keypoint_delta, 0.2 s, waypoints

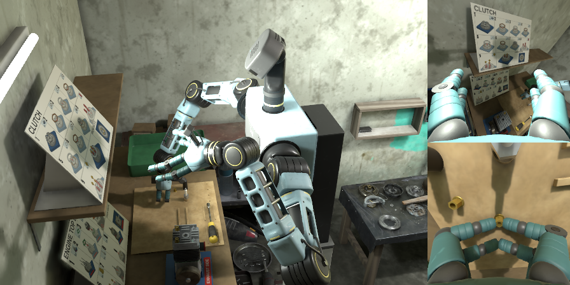R -261 1296 1519, -9 100 0, 0 0 -100, 6, tips 19 -10 108, 19 12 108, -19 6 108, -19 -7 108. L -137 665 955, -82 32 47, 41 -23 88, 112, tips 19 66 131, 19 -66 131, -19 -66 131, -19 66 131. Base. Camera 1305, -2 55 83, 100 3 0

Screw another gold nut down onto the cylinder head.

R502460492494500490498500502t500502499i500497498m500498498r500503498 L500500501501500499501500499 B500500500
